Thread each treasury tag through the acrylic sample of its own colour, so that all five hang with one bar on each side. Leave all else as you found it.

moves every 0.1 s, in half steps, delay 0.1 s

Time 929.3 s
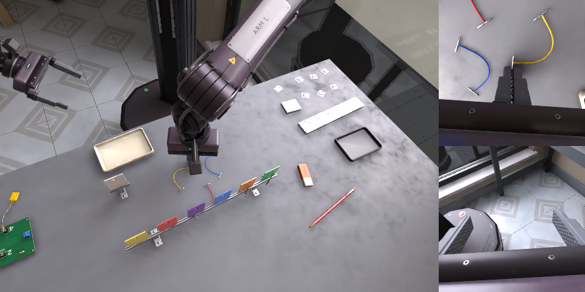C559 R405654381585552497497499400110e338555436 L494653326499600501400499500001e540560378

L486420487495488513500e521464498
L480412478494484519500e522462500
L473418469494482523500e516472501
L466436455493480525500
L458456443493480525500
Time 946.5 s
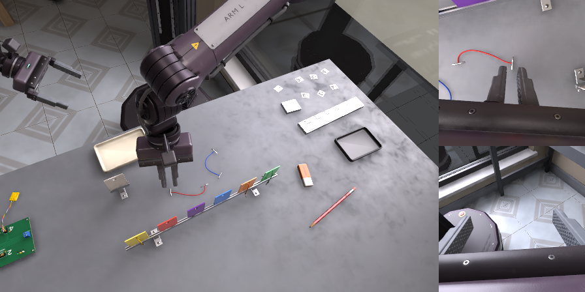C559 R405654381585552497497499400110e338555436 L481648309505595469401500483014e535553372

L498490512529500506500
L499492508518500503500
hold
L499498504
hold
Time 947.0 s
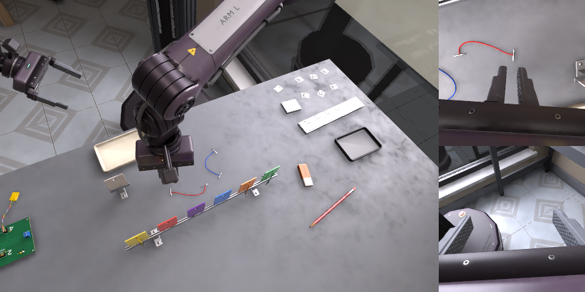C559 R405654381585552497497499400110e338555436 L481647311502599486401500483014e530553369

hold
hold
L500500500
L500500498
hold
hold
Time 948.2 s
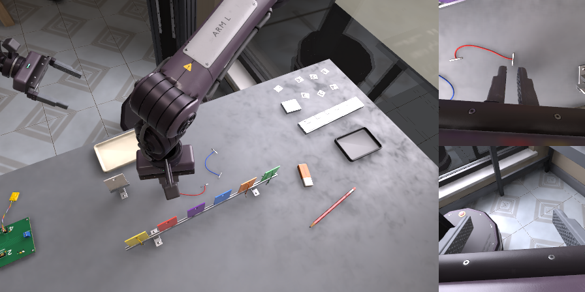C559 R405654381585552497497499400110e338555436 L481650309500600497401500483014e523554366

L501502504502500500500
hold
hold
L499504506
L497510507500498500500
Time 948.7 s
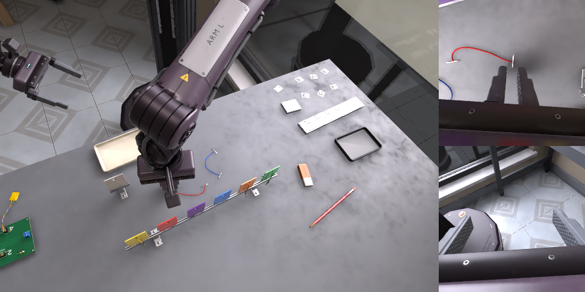C559 R405654381585552497497499400110e338555436 L481652309500600501401500483014e520555365

L499510508
L499508506
hold
hold
hold
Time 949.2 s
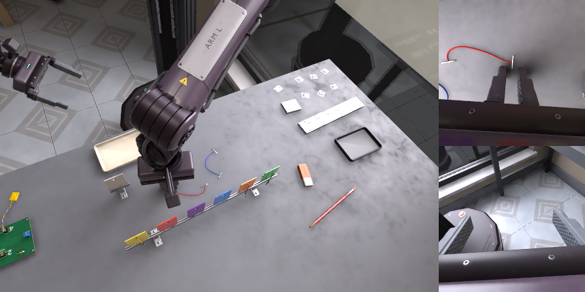C559 R405654381585552497497499400110e338555436 L481654310500600501402500482014e519556366

L499498506
L499496506
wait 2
L502498502
L502500502500500500496
hold
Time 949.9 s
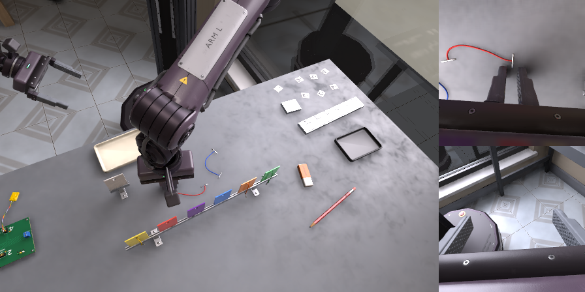C559 R405654381585552497497499400110e338555436 L481654310500600501402500482014e520556366

L499500504500500500496
L497500504500500500497
hold
hold
hold
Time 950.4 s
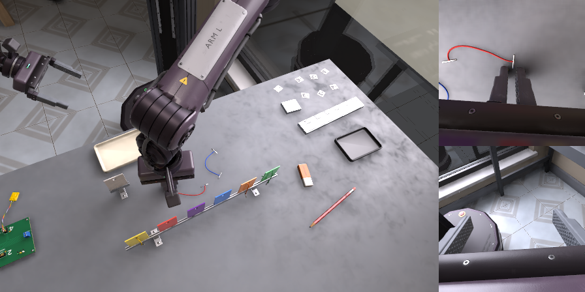C559 R405654381585552497497499400110e338555436 L481654310500600501402500482010e519556366

hold
L499500504500500500497
hold
hold
hold
L501480504500500502500
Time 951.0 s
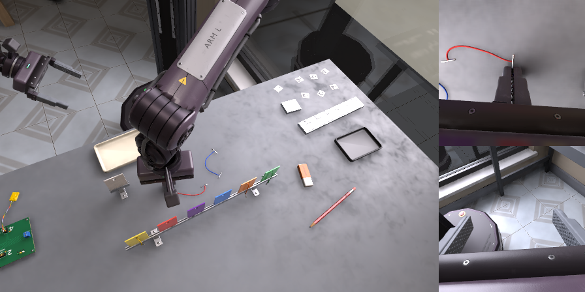C559 R405654381585552497497499400110e338555436 L481654310500600501402500482001e519556366

L500458502499498504500
L498434498496496509500
L497420495493492515500
L498414489492488519500
L497418485492488523500e546468513
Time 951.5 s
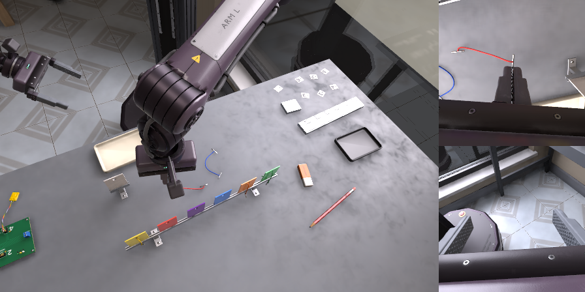C559 R405654381585552497497499400110e338555436 L480642309493600498403493479001e528551367

L496438479491488527500e542480516
L495460475489486528500
L495478471489484528500
L496490467489484528500
L496498465488486530500
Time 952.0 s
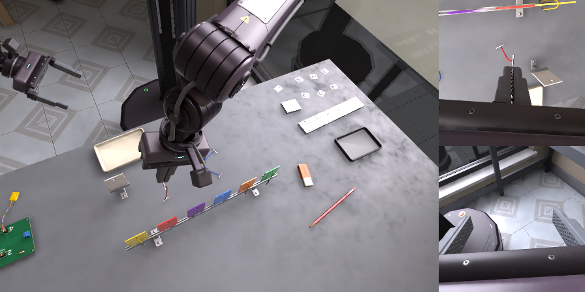C559 R405654381585552497497499400110e337555436 L479627302470594486411467468001e541547373

L496504465489486528500
L498514467489486526500
L500524469490488522500
L501530482493494513500
L501530492
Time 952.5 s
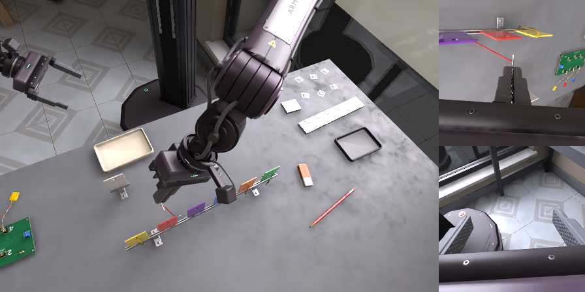C559 R405654381585552497497499400110e337555436 L479630292450582473427443462001e544551377

L502518498
L499506504500498500500
hold
hold
hold
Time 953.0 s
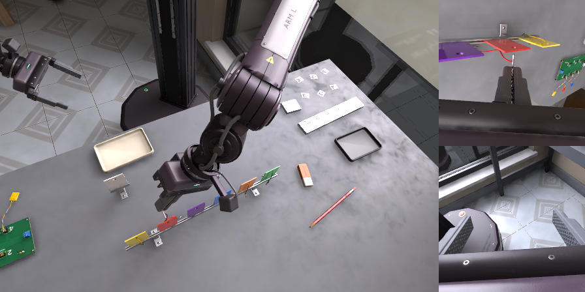C559 R405654381585552497497499400110e337555436 L479635291449581471429441462001e543554377

hold
hold
L500496498
L503496494
L505498493
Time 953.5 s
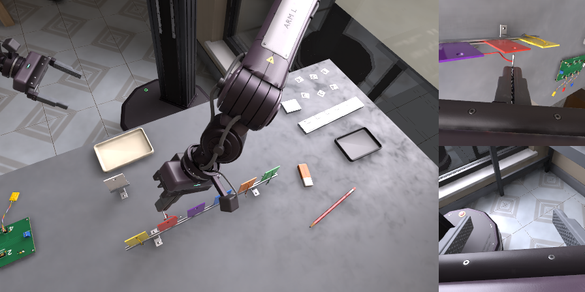C559 R405654381585552497497499400110e337555436 L479635290449581471429441462001e543554377

L505498493
L506498491
L506498489
L506496489
L508496491
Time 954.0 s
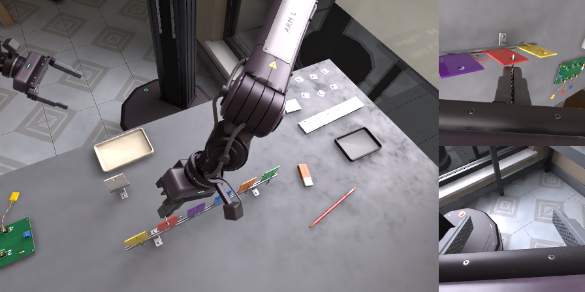C559 R405654381585552497497499400110e337555436 L481635287449581471429441462001e540554375

L505498495
hold
hold
hold
L500498500500500500513
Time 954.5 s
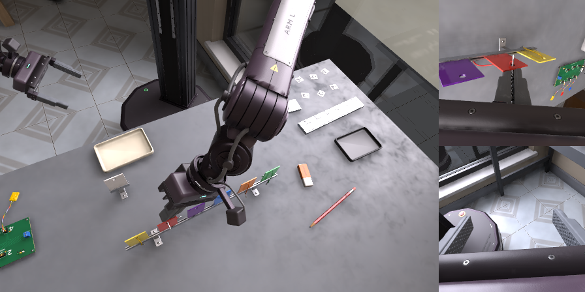C559 R405654381585552497497499400110e337555436 L482635285448581471429441462001e539554374

hold
hold
hold
L503498505
L500492508
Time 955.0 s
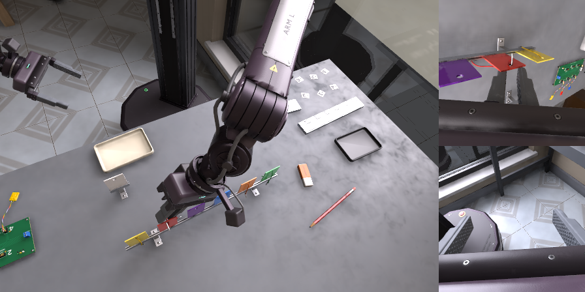C559 R405654381585552497497499400110e338555436 L481634285448581472429441462014e539554374

L497480514500500500512
L499466516
L504458513
L506460503
L509470496
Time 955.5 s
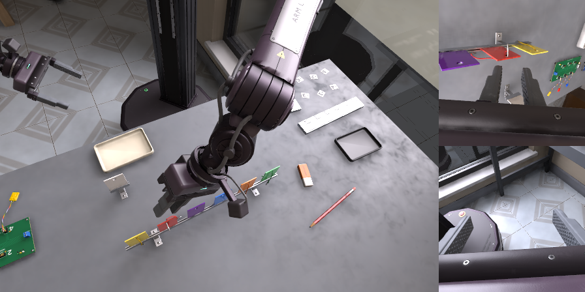C559 R405654381585552497497499400110e337555436 L482628287448581472429441462026e543551376

L513482486
L514492478
L513500474
L513506474
L506520481
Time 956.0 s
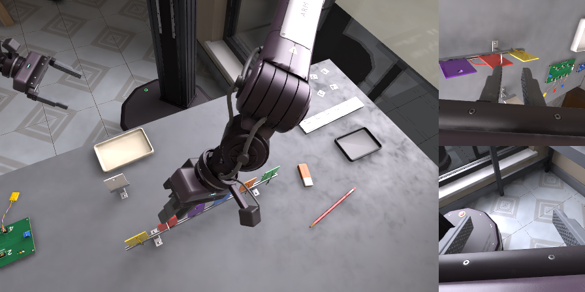C559 R405654381585552497497499400110e337555436 L486625282448581472429441462026e540549373

L496530489
L490536498
L489538506
L488532508
L490522508
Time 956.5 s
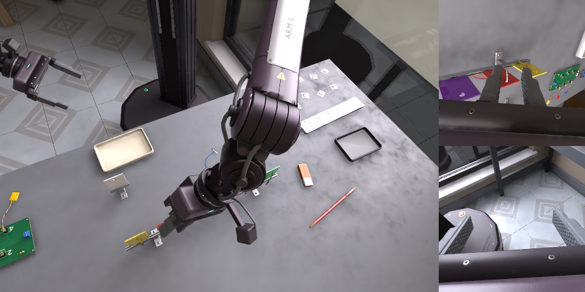C559 R405654381585552497497499400110e337555436 L485634279448581472429441462026e532553370

L495510505
hold
hold
hold
hold
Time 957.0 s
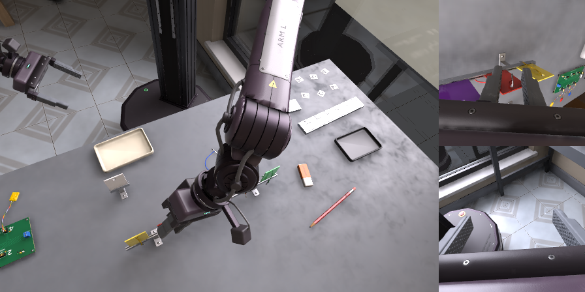C559 R405654381585552497497499400110e337555436 L484637279448581472429441462026e531554370

hold
L497496506
hold
L499496506
hold
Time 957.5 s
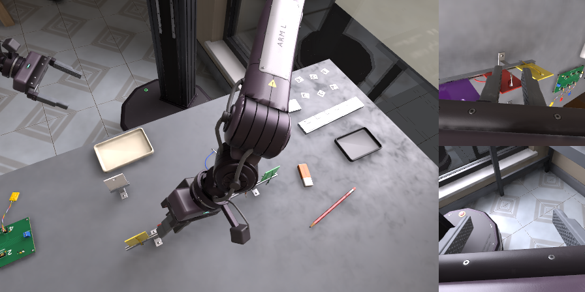C559 R405654381585552497497499400110e337555436 L484637279448581472429441462026e531554370

hold
hold
L499498504500500500474
hold
hold
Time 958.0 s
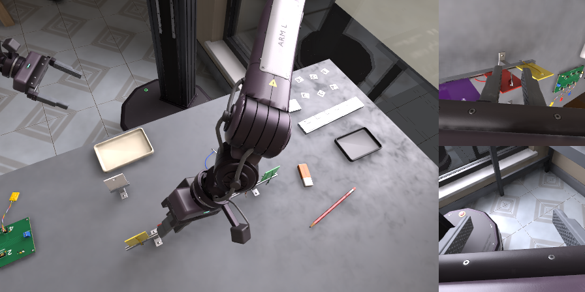C559 R405654381585552497497499400110e337555436 L484637279448581472429441462026e532554370

hold
hold
hold
hold
hold
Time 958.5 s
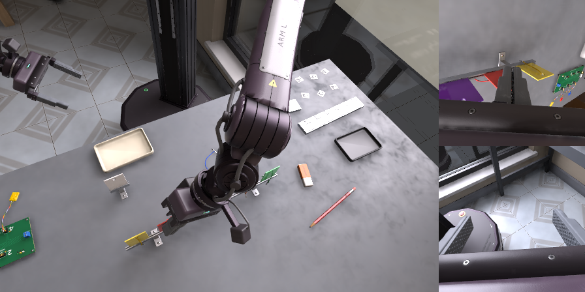C559 R405654381585552497497499400110e337555436 L484637279448581472429441462001e531554370

L511496498493500497500
L522496492485500491500
L533498496487500492500
L538500503493500497500
L540500505494500497500
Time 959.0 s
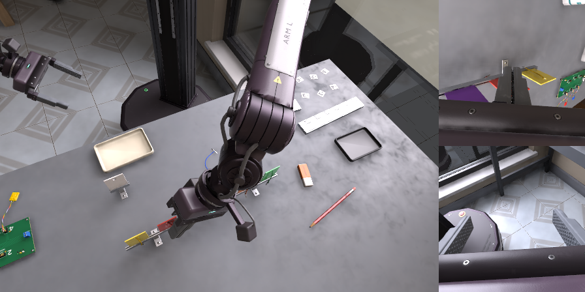C559 R405654381585552497497499400110e337555436 L488637278452581466426442466001e535554372

L533498506494500497500
L519498506
hold
hold
hold
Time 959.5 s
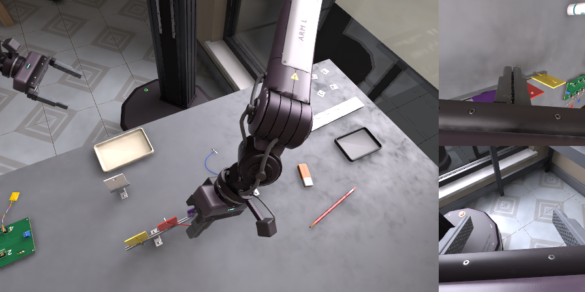C559 R405654381585552497497499400110e337555436 L496637278453580463425442468001e539554374

hold
L499498504500500500519
hold
hold
hold
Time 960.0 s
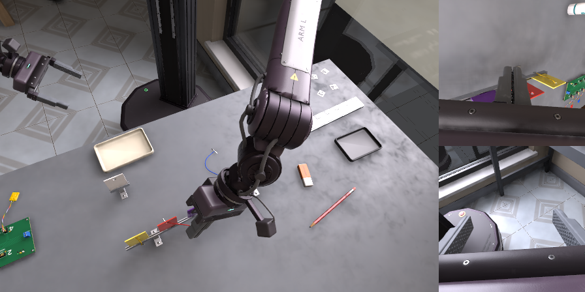C559 R405654381585552497497499400110e337555436 L496637278453580463425442468002e539554374

hold
hold
L499476504
L499454506
L498434512503498496500
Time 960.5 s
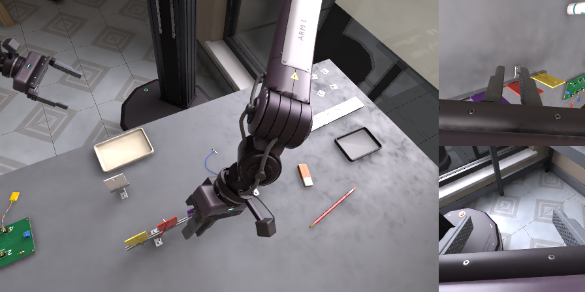C559 R405654381585552497497499400110e337555436 L495636278453580464425442468020e540553374

L492430521507496493500
L487448538514490488500
L485478558522486482495
L494502576522486480500
L509520591522484480500
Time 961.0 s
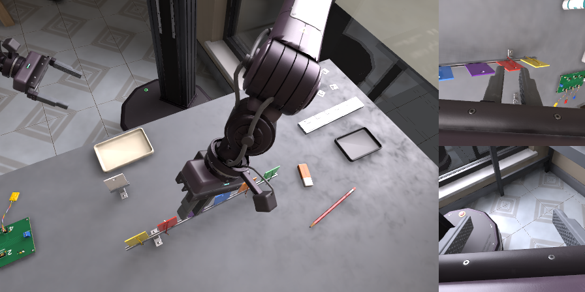C559 R405654381585552497497499400110e337555436 L493622286463588469423453457020e546546376

L520530599522486482500
L524534602521486484500
L526536602521486484500
L526536602519488483500e514494513
L524536602519488483500
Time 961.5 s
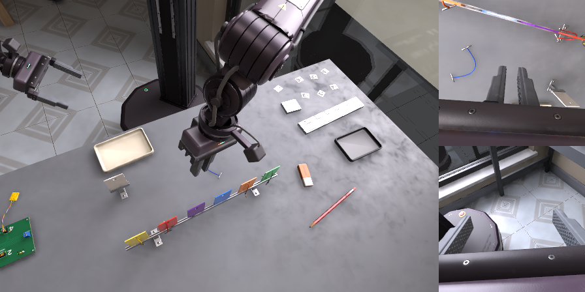C559 R406654381585552497497499400110e337555436 L498630312483597484424476439015e552545382

L522534598519488483500
L521534583517490485500
L516536564512492490500
L511542541509494494500
L504544523
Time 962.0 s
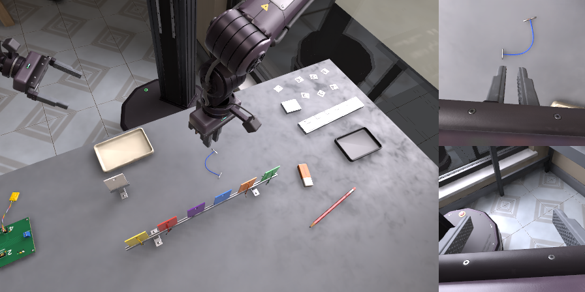C559 R405654381585552497497499400110e338555436 L505641336497600498429497429015e556545386

L500542510502500498500
L501536504
L498520502
hold
hold
